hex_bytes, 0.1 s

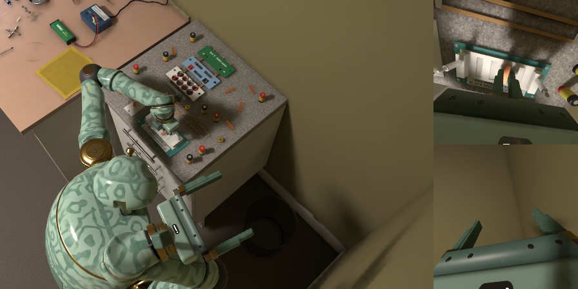R 55 763 262, 89 -10 45, 46 2 -89, 110. L -132 1477 801, -1 100 8, 68 7 -73, 11. Base. Camera 1508, 4 89 45, 100 -4 0

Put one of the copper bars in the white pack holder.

8008008008008008000007FD7FD811800800800ECF800800800
